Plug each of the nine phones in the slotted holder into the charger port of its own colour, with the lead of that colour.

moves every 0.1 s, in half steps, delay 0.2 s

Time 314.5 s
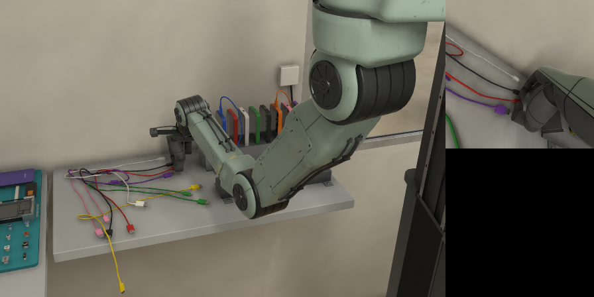C528 R464690572496600499475500597003t523540629i525570629m508554576r486551568e519645470

R456464456498498506500m500500507r500499506
R444472442498498506500r500499505
R435482437499496507500m500501503r500499503
R443496444499496507500r500500502
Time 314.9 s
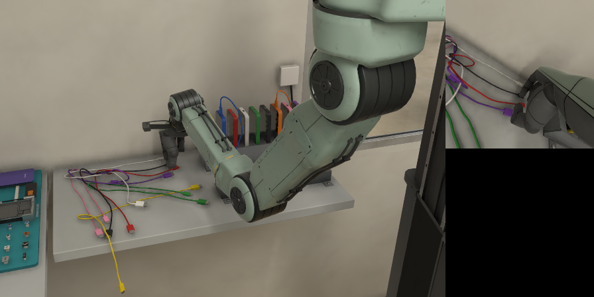C528 R458683566493600498474501597008t522536629i524576630m508552587r486549576e517646468

R458506457498498506500
R476512476
R488510489
R496506496
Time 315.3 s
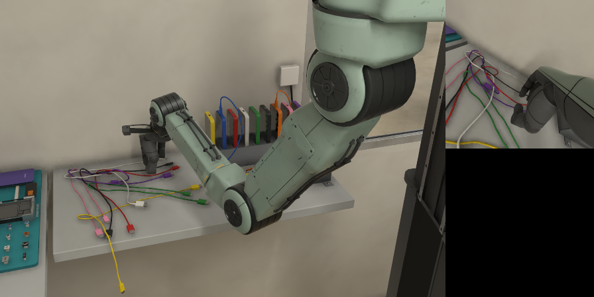C528 R446682554489599497472500596009t522536629i524576631m508553589r486549579e514648462

hold
hold
hold
R499502499
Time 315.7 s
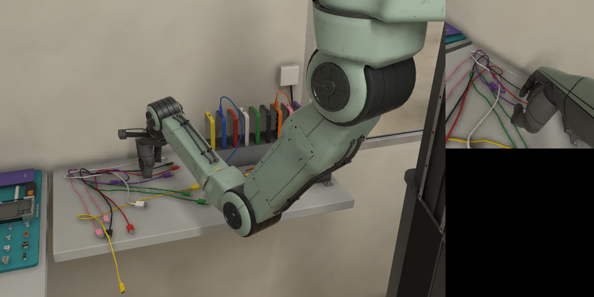C528 R444683553489599496472500596009t522536629i524576631m508553589r486549580e514649461

R496508496
R495516493
R493520493
R490522494
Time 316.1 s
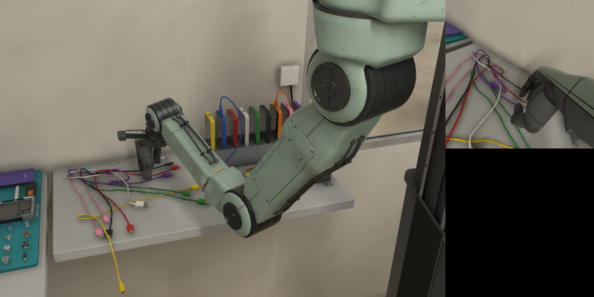C528 R443685552488599496472500596009t522536629i524576631m508553589r486549580e514649461

R489522498
R489518503
R489512509
R484504512
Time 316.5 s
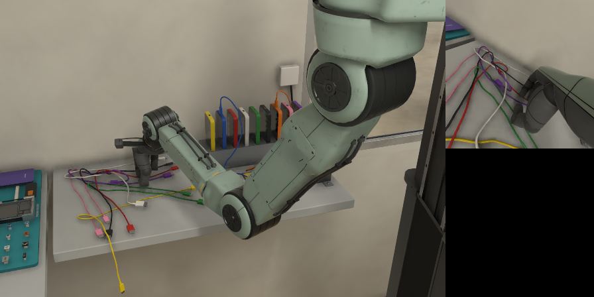C528 R441689552488599496472500596009t522536629i524576631m508553589r486549580e513649460

R482500511
R481498507
R479494503
R480494498
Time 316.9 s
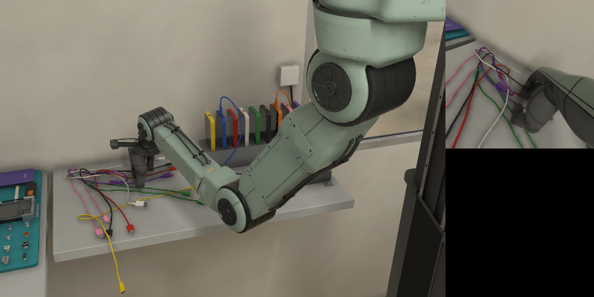C528 R438691554489599496472500596009t522536629i524576631m508553589r486549580e511647462

R483494495
R488496495
R493498496
R496498499
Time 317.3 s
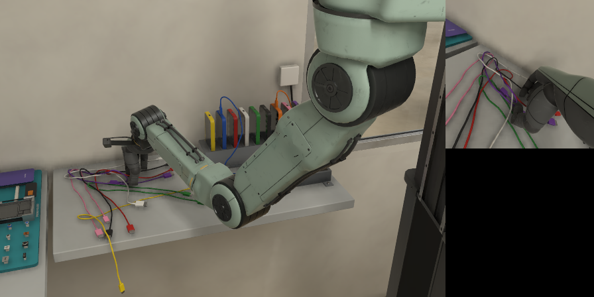C528 R433689554488599496472500596009t522536629i524576631m508553589r486549580e508645463

hold
hold
hold
hold
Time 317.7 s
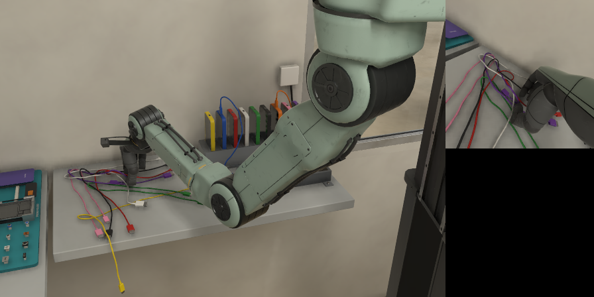C528 R433689553488599496472500596009t522536629i524576631m508553589r486549580e508645463

hold
Rt500502500i500498500
Rt500505500i501495500
hold
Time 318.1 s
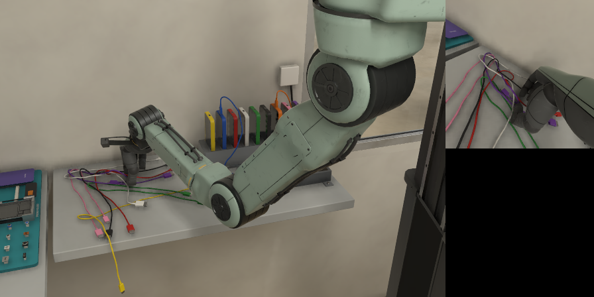C528 R433689553488599496472500596009t522536629i524576631m508553589r486549580e508645463

Ri501495500
Ri500495500
Rt500502499i500495500
Rt500503500i500495500
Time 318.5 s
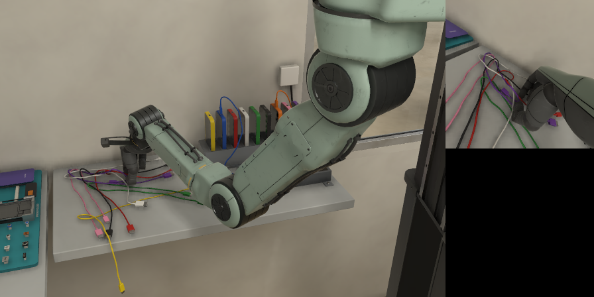C528 R433689553488599496472500596002t522541629i525571631m508553589r486549580e508645463

Rt500504500i501495500
Rt500504500i501495500
Rt500505500i501495499
Rt500505499i501495498
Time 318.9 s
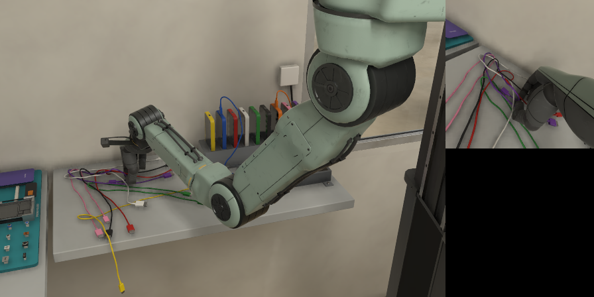C528 R433689553488599496472500596000t522544629i525565631m508553589r486549580e508645463

Rt500505499
Rt500505497i500494497
Rt502517490i503484489m500500497r500500497
Rt504527481i506475480m500499496
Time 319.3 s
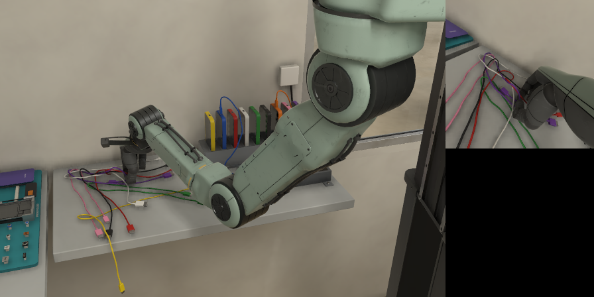C528 R433689553488599496472500596000t523547630i526563631m508553589r486549580e508645463

Rt505530478i507473477r500500496
Rm500500496r500500497
Ri507473477m500500496r500500497
Rm500500496r500500497
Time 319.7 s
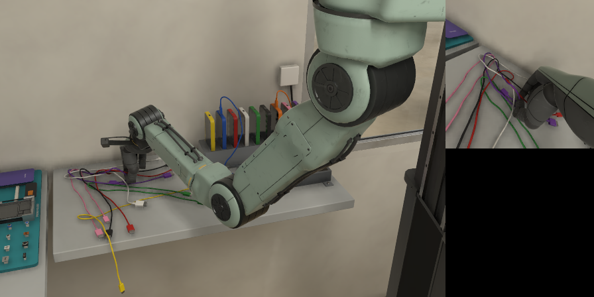C528 R433689553488599496472500596000t523548628i525562631m508552586r486549576e508645463

Rm500500496r500501497
Rm500500496r500501497
Rm500500496r500501497
Rm500500497r500501497
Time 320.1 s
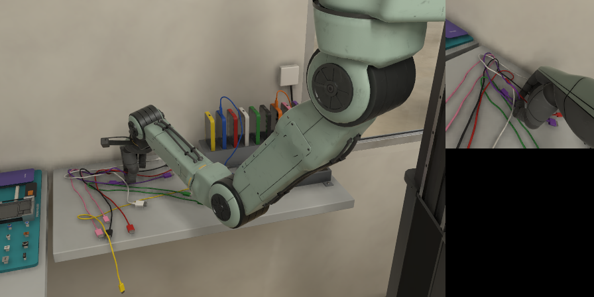C528 R433689553488599496472500596000t523548628i525562631m508552581r486549572e508645463

Rm500501498r500501497
Rm500501498
Rm500502499r500501498
Rm500501499
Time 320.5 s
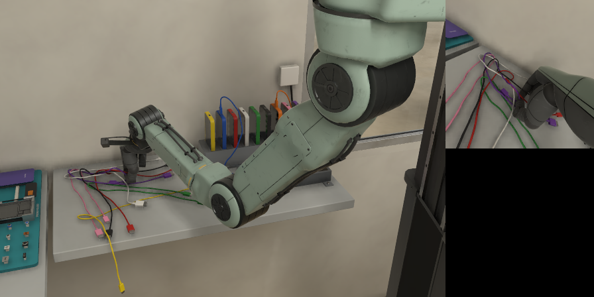C528 R433689553488599496472500596000t523548628i525562631m508553577r486551569e508645463

R504500501
R509500502
R514498505
R520498507
R527498508
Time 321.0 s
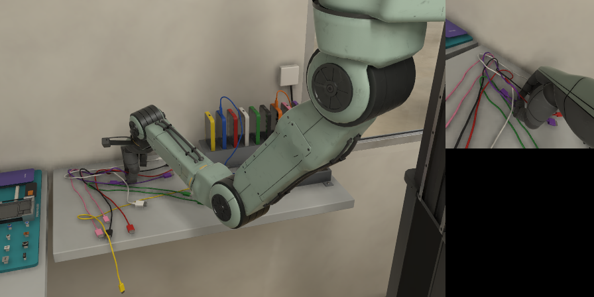C528 R434689554488599496472500596000t523548628i525562631m508554576r486551567e508645463

R530498511
R529498510
R525498508
R516498506
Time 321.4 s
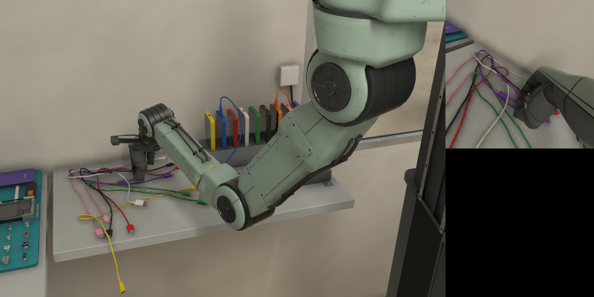C528 R439689556488599497472500596000t523548628i525562631m508554576r486551567e511646463

R510500504
R506500502
hold
hold
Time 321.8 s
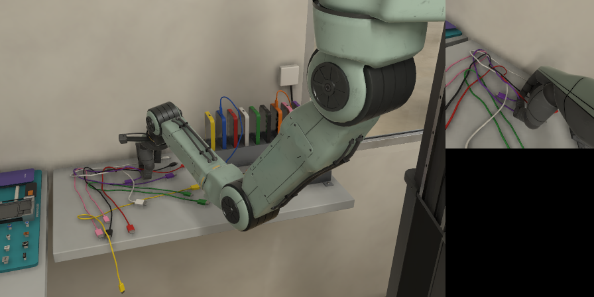C528 R443688557488599496472500596000t523549628i525562631m508554576r486551567e513647463

hold
hold
hold
Rt504525482i506476480m500500501r500500501
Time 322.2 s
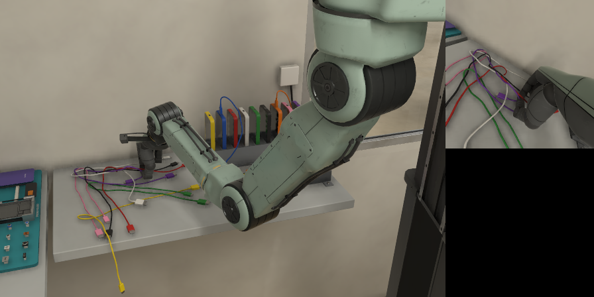C528 R443688557488599496472500596000t523549628i525562631m508554576r486551567e513647463

Rt502512491i503490490m500500502r500498505
Rt500495498i499507498m500499507r500497508
R500498500t499488500i498514500m500499508r500499507
R500496500t500486502i498515502r500499507
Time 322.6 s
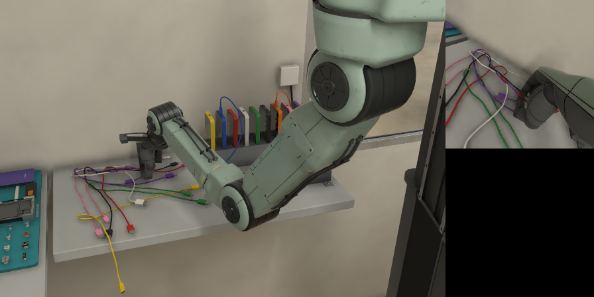C528 R443688557488599496472500596000t523548628i525562630m508554577r486551568e513647463

R500494500r500499506
R501488499t500497501i499503500m499499506r500499504
R503480497i500499500
R509478492500502500500
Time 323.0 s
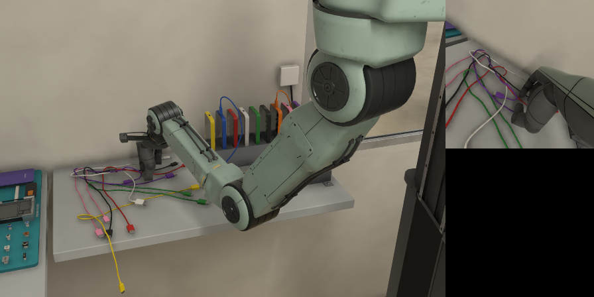C528 R443688557488599496472500596010t522536629i523577631m508553584r486548578e513647463

R518478486t500501500
R522482482500502500500
R526490477500502500500m500501500
R526498477500504500500
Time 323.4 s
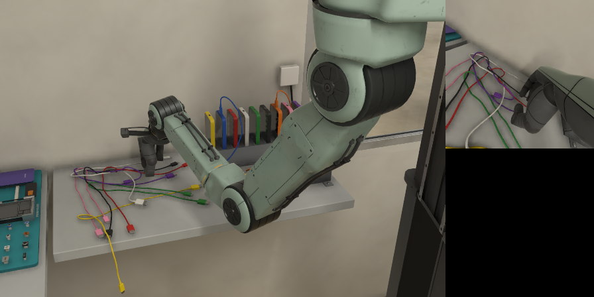C528 R445683556488599497473500596009t522536629i523577631m508552589r486548580e514648462

R521504479
R515508484
R509508490
hold
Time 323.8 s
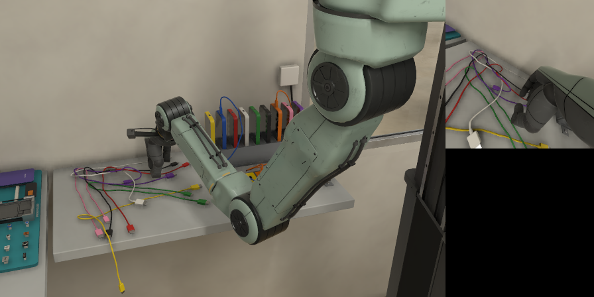C528 R451682551488599498475499597008t522537629i523576631m508552589r486548580e518652458

hold
hold
R500504500
R497510500
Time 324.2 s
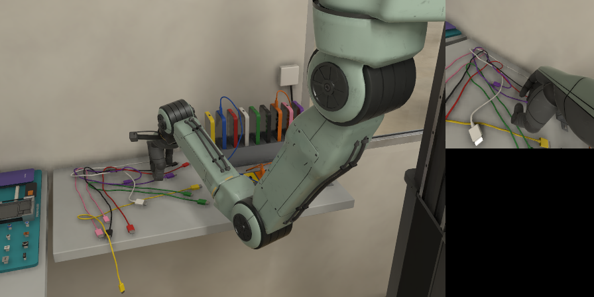C528 R452683550488599497475500597008t522537629i523576631m508552589r486548580e519653456

R496516502
R495520503
R493522507
R491520513
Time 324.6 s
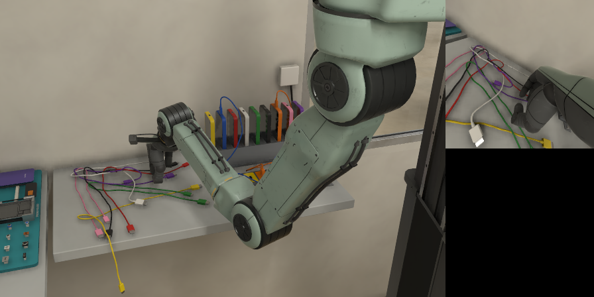C528 R451686550488599497475500597008t522537629i523576631m508552589r486548580e519653456

R488516519
R486512522
R483506522500500500500
R481500521
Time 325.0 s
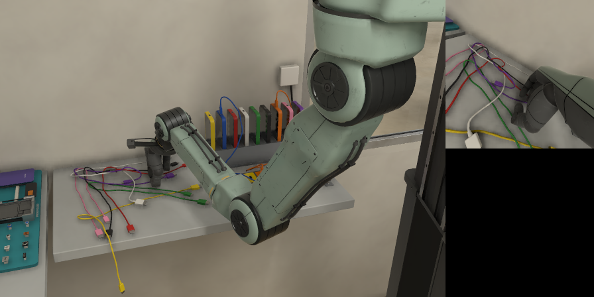C528 R449690553488599497475500597008t522537629i523576631m508552589r486548580e517651458

R478496515
R476496508
R480496501
R484496499
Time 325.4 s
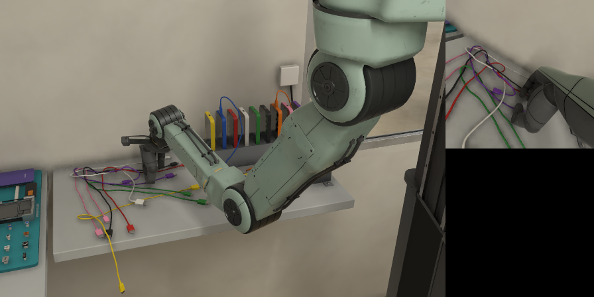C528 R444690557488599497475500597008t522537629i523576631m508553589r486548580e514648462

R489496498
R493498496
hold
hold
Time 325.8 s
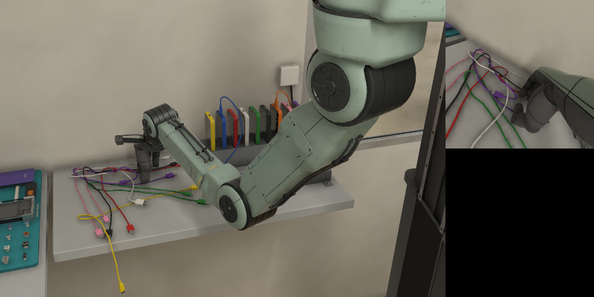C528 R441689557488599497475500597008t522537629i523576631m508553589r486548580e512646463

R500500500
hold
Rt500501500i500498500
Rt500504500i501495500
Ri501495500
Ri501495500
Ri500495500
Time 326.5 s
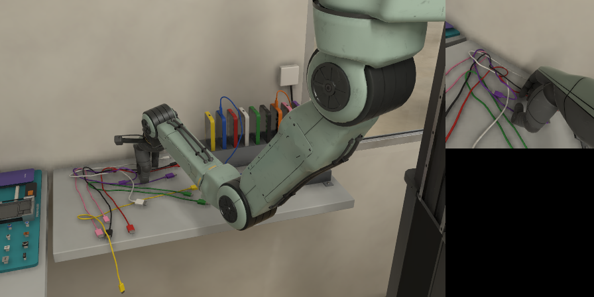C528 R441690557488599497475500597005t522539629i524574631m508553589r486548580e511646463

Rt500502500i500495500
Rt500503500i500495500
Rt500504500i501494500
Rt500504500i501494500
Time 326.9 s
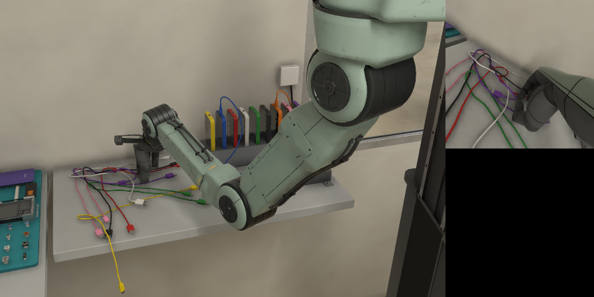C528 R441689557488599497475500597000t522541629i524568631m508553589r486548580e511646463

Rt500504500i501494499
Rt500504499i501495498
Rt500505499
hold
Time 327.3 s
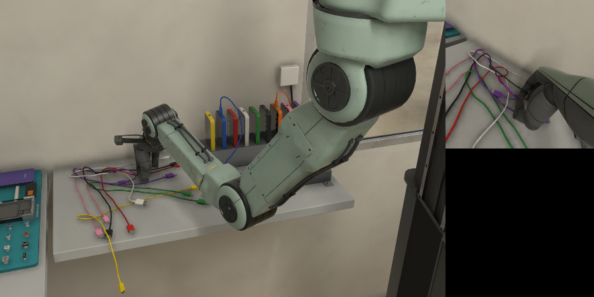C528 R441690557488599497475500597000t522545629i525562631m508553589r486548580e512646463

Rt500505500
Rt500505500
Rt500506499
Rt501506499
Rt501504497i500496497
Rt503513491i502487491m500500497r500501497
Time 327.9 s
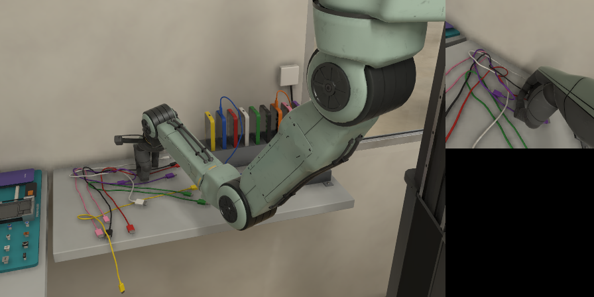C528 R441690557488599497475500597000t521549630i526563632m508553589r486548580e512646463

Rt505523483i505478483m500500496r500500496
R500498500t507530477i507472476
R500494500i506473478m500500496r500500497
R500490500t507529478m500500496r500500497
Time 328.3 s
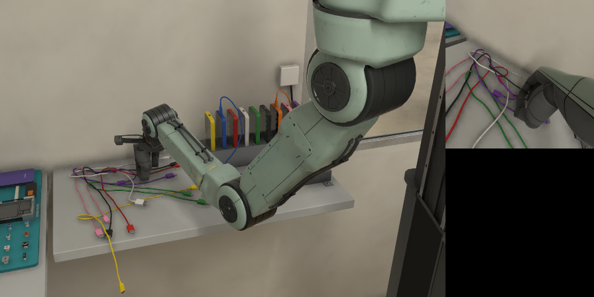C528 R441689557488599497475500597000t521550629i526562630m508553586r486549577e512646463

R500488500r500500497
R501488501m500500496r500501497
R501488501m500500496r500501497
R500490500r500501497
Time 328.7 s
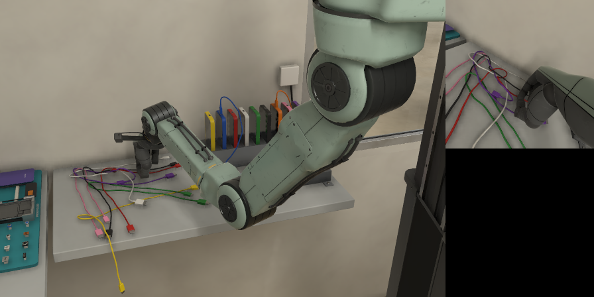C528 R441687557488599497475500597000t521550629i526562630m508553582r486548573e511646464

R500494500m500500497r500501497
Rm500501497r500501497
Rr500501498
Rr500502498
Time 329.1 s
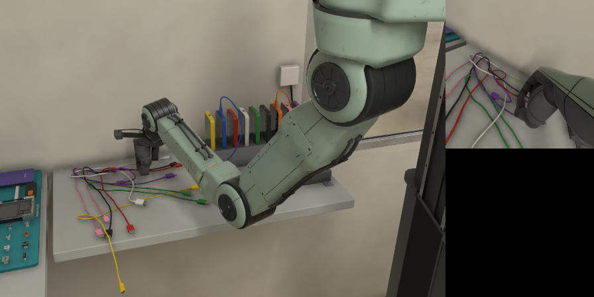C528 R441686557488599497475500597000t521550629i526562630m508553578r486550569e511646464

Rr500501499
hold
hold
hold
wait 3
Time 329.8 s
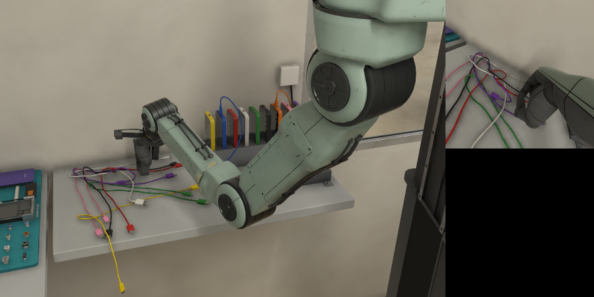C528 R441686557488599497475500597000t521550629i526562630m508554576r486552567e511646464

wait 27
R499498499
R500496497t505524482i505478482m500500501r500499502
R498494496t503508493i502494493m500499506r500498506
R497492492t501491500i498510499m500498511r500497509
R495492490t501486502i498515501m500500509r500499507
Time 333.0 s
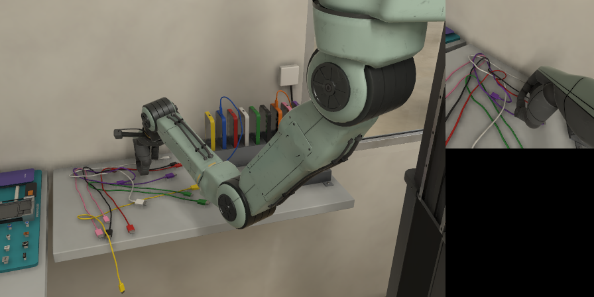C528 R441685557488599497475500597000t521550629i526562630m508554577r486551568e511646464

R494494489t500487502i498513502m500500507r500499507
R492498488i499507502
R491502489i499502500m500500503
R493510493
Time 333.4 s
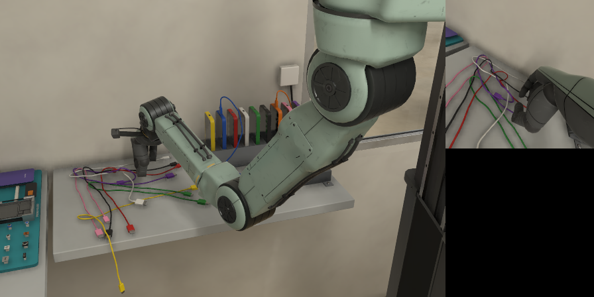C528 R440684555488599497475500597007t522538629i524575630m508553588r486549578e511646463

R494514495m500500501
R494516498
R494516500
R495514503
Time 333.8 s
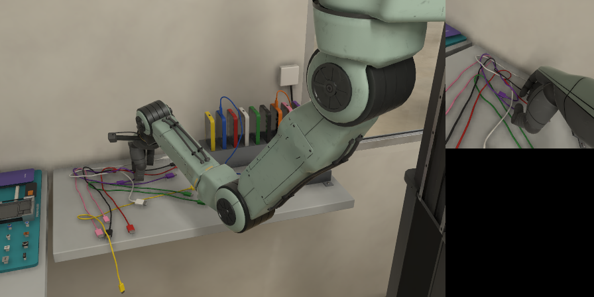C528 R438686553488599497475500597009t522536629i523576630m508553590r486548579e510647462

R496510504
R499506504
R500502503
hold
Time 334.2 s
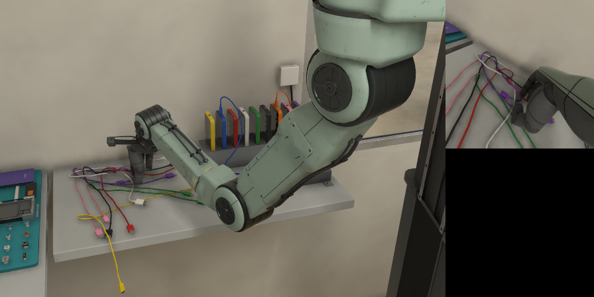C528 R437689554488599497475500597009t522536629i523576630m508553590r486548579e510646462

R500500500
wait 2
R500500500t500502500i500498500
Rt500505499i500495500
hold
Rt500503500i500495500
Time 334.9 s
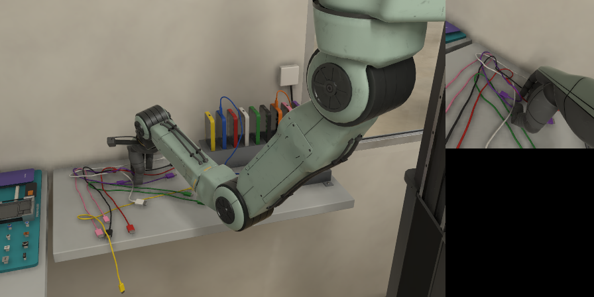C528 R437689554488599497475500597008t522537629i524576630m508553590r486548579e510646462

Ri500495500
Ri500495500
Rt500503500i501495500
Rt500504500i501495500
